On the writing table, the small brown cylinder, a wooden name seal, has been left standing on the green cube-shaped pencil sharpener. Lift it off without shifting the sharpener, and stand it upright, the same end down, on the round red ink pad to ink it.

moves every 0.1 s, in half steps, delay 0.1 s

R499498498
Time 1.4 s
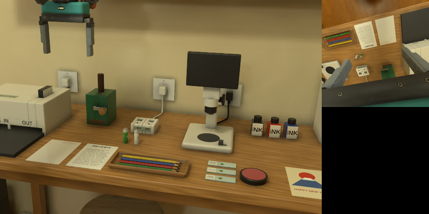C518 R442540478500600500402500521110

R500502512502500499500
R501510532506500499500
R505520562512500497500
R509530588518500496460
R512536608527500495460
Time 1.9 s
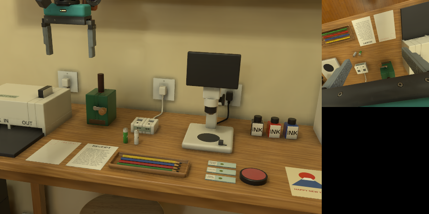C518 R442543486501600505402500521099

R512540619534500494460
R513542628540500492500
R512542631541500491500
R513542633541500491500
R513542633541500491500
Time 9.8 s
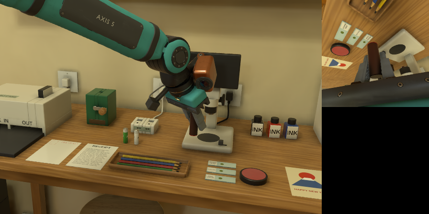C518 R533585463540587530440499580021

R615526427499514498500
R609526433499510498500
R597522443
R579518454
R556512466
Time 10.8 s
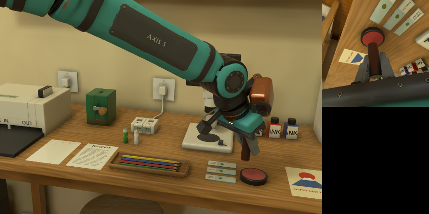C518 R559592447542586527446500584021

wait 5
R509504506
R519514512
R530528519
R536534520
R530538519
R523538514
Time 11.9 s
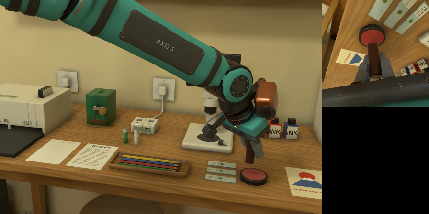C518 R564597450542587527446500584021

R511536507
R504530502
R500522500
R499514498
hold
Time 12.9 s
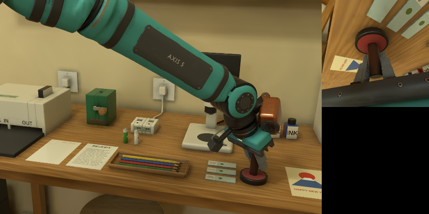C518 R567605452542586527446500584044

R499496498
R499494498
R492482495
R485468491
R473446483
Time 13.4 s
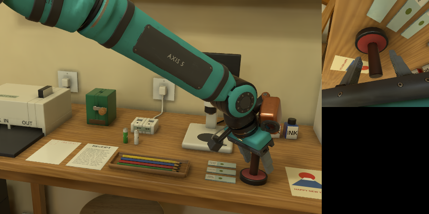C518 R566603451542587527446500584060

R466430479500500500540
R460416473500500500540
R456408471500500500540
R456410471
R460418473
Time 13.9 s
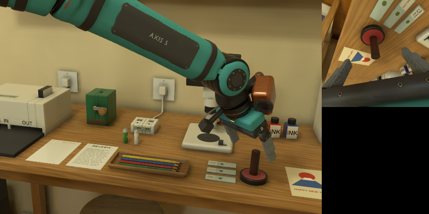C518 R558587447542586527446500584110

R466432479
R473446483
R482464490
hold
hold
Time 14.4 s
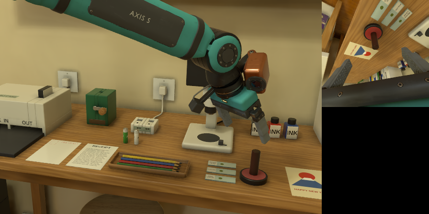C518 R554577444542586527446500584110

hold
hold
hold
hold
hold
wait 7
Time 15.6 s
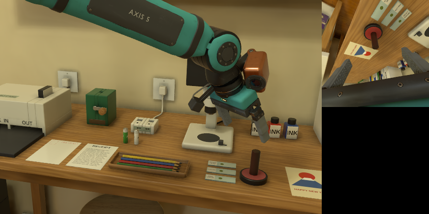C518 R554577444542587527446500584110

hold
hold
hold
hold
hold
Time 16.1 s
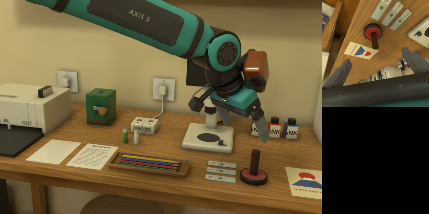C518 R554577444542587527446500584110

done
